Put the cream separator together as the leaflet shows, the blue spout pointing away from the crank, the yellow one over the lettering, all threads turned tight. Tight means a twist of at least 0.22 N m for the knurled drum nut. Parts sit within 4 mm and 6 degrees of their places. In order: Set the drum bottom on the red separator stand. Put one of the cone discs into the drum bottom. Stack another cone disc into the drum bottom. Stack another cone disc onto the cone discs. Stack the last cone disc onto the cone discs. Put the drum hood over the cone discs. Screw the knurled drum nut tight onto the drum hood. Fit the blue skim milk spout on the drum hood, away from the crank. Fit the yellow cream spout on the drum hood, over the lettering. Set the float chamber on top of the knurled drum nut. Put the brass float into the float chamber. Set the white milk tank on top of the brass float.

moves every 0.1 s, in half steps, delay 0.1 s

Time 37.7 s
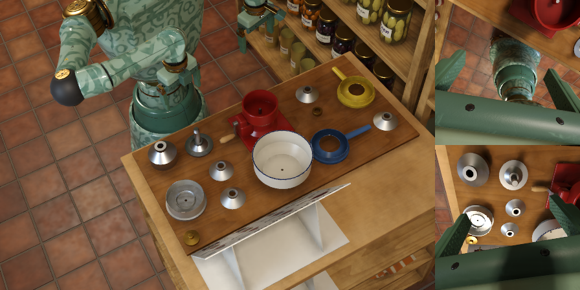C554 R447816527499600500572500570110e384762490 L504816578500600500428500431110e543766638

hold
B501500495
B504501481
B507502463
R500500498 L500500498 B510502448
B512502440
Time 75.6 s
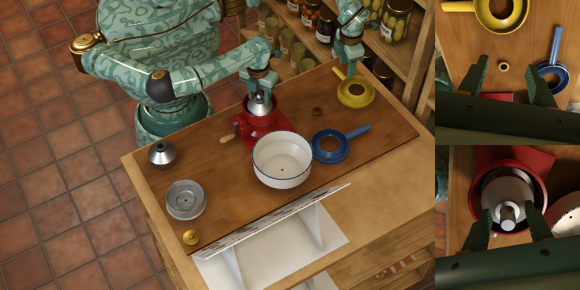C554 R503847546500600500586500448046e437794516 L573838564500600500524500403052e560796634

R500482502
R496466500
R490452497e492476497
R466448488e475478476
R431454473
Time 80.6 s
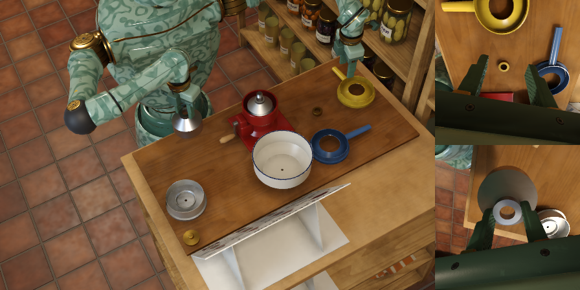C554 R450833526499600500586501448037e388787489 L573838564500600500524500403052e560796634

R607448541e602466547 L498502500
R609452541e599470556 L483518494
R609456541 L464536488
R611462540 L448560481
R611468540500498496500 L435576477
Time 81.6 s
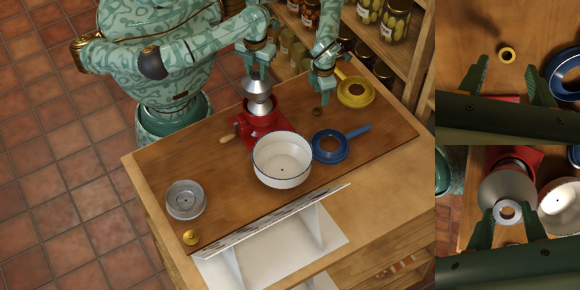C554 R502820546499600500586501449037e435776521 L553864557500600501524501403052e562801627

R500554498 Le500494498
R498530500
hold
R498500500
hold
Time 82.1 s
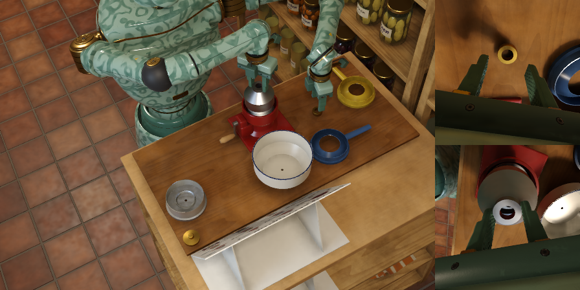C554 R503832546500600500586500449037e436784518 L551868556500600500524500403052e562801626

R500502500
R502514498
R502530496
R500536496e503532492
R498534498e501528492
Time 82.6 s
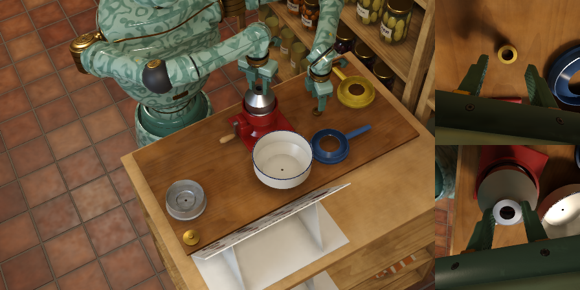C554 R503837545500600500586500449037e436788517 L551868556500600500524500403052e562801626

R498530502e502520496
R498528502
R500514500
hold
R498500500
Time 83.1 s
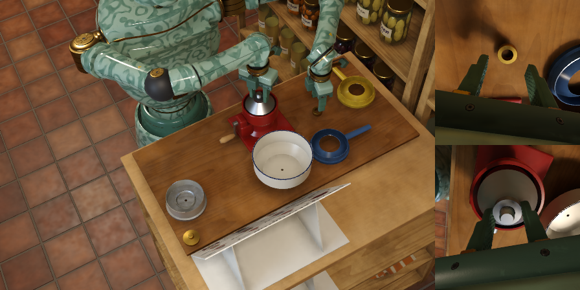C554 R503844545500600501586500449037e436792516 L551868556500600500524500403052e562801626

hold
R498500500498500500515 L500504500
L500524500
L498546500
L498550500
L500542500
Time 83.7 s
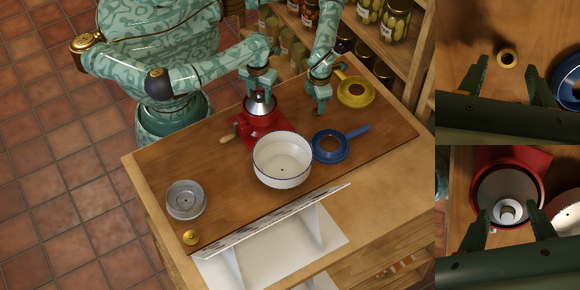C554 R503844545500600500586500449052e436791516 L551874556500600500524500403052e562803625

L500522502
L498506502
hold
L498498500500498500460
L500498500500498500460
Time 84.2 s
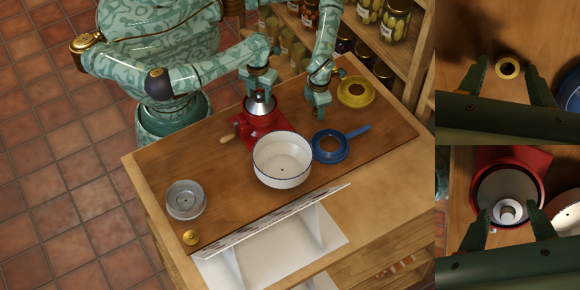C554 R503844545500600500586500449052e436791516 L551879556500600500524500403052e562804624

L500498500500500500460
L500498500500500500490
L498498500500500498490
L498498500500500498490
hold
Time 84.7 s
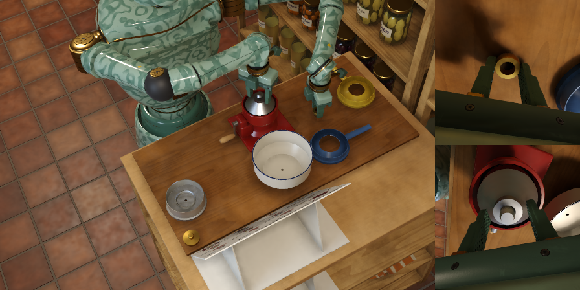C554 R503844545500600500586500449052e436791516 L551879556500600500525500403033e562804624

hold
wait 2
R500486502 L500488500
R500474502504502498500 L500476500
R498466500513504489500 L498456502
R496464496525508475500 L494434501
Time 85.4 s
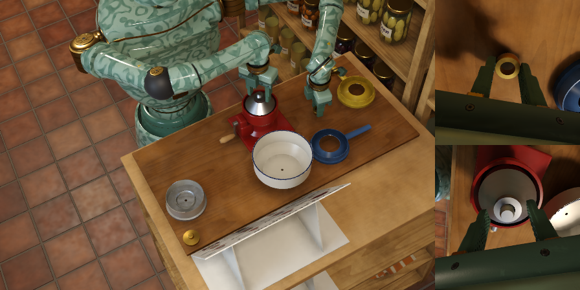C554 R503841545501600501586500449052e436790516 L552876556501600500525500403033e562803625

R487478489542512461500 L486410498500500502500
R480494484555514450526e401624406 L475394493
R478504482563514447500e390660427 L459392490
R480508482565514447500e389672464 L442398488
R480510484567512449500 L428412484
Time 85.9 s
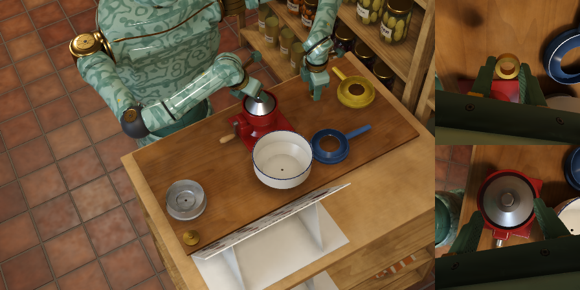C554 R500836542538584538578492438078e415814497 L546853555500600499525500403033e561796625

R480514484567510451500 L411426479
R482520486560508457500 L399442477500502502500e486436441
R485522490549506467500 L391456476e469406437
R492514497528504481500 L389468476e453388439
R498506498 L397478477e443394442
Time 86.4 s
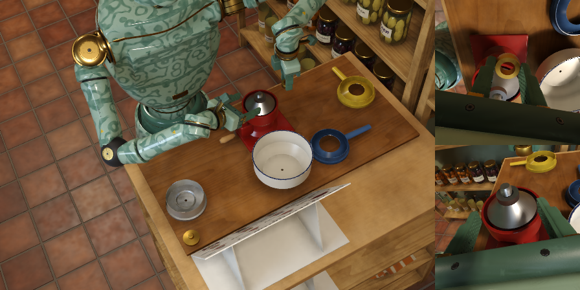C554 R495840538568530566570500428078e391853505 L522834549500600500524500403033e558779612

L422496482e453426453
L451512489e468460465
L475512495
hold
hold
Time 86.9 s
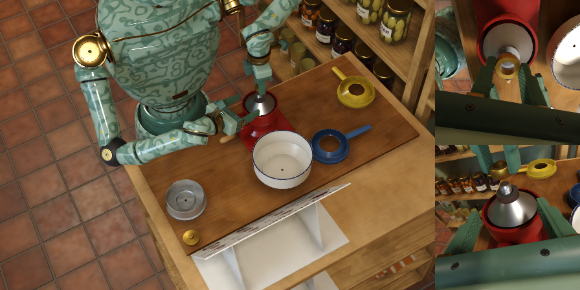C554 R495841537570526567569501428078e390855507 L504834545500600500524500403033e547762601

hold
hold
R518502518 L496512498500500498500
R536506534500498498500 L494526497e492498483
R540512540 L498528498500500498500
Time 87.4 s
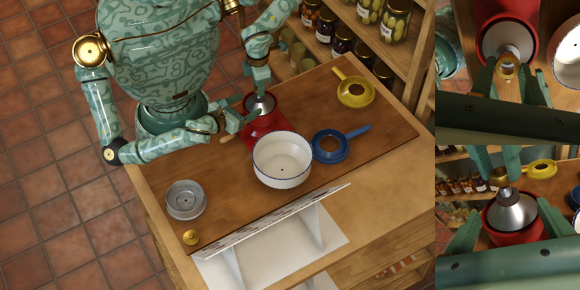C554 R499841541569525567570500428078e394856508 L503837544500600500524500403033e546762599

R538518536 L500520500
R523524524498500500500 L498510502
R507526509
R500516502
hold
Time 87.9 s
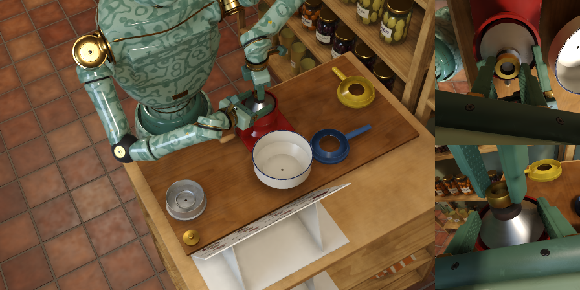C554 R504846546570525567570499428079e398857511 L503839544501600500524500403033e546762598

hold
R498512502
R498514502
R498516502
hold
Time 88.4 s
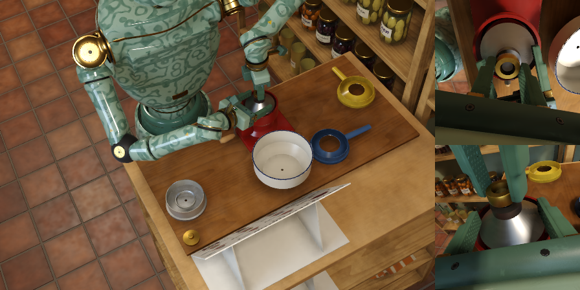C554 R504846546570524567570498428079e398858511 L503839544501600500524500403033e546762598

hold
R500518502 L500502500500514502500
R500520502 L500502500500540500500
L498502500500566500500
L498502500502590500500
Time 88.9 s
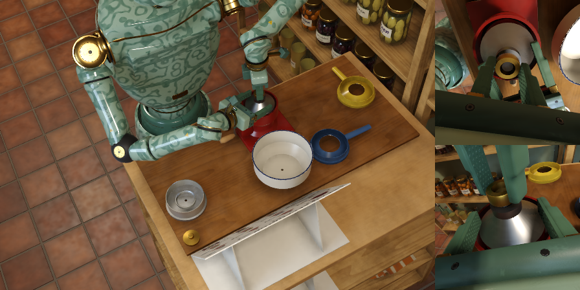C554 R504846546570523567570498428079e398858512 L503839545501600500504500400033e547764598

L498502500502602502500
L500502500502606502500
L500502500502606502500
L498500500502606502500
L498502500500606500500
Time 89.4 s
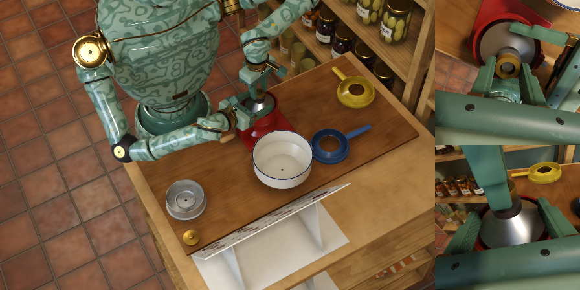C554 R504846546570523567570498428080e398858512 L503839545501600500421501439033e552772596

L498502500500608500500
R500520502 L498502500502608502500
L498502500502606502500
L498500500500606502500
L498502500500606502500
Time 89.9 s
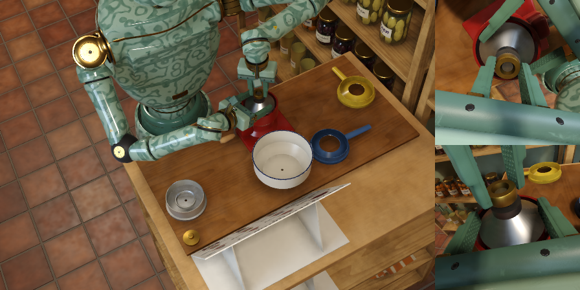C554 R504846546570523567570498428080e398858512 L503839545501600500410501543033e555783594

L498502500500606500500
L498502500500608500500
R500520502 L498500500500608500500
L498502500500606500500
L498502498500606500500
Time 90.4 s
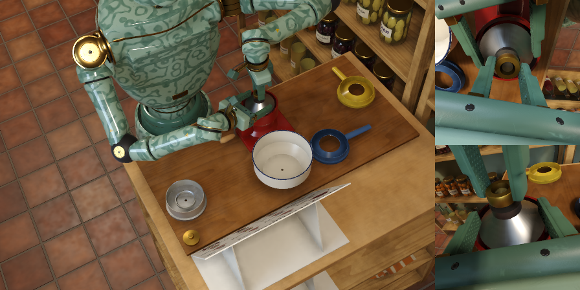C554 R504846546570523567570497428080e398858512 L504839545501600500487500599033e556791592

L498502498500608500500
L498502500500608502500
L498502500500606502500
L498502500500606502500
L496500500500608502500
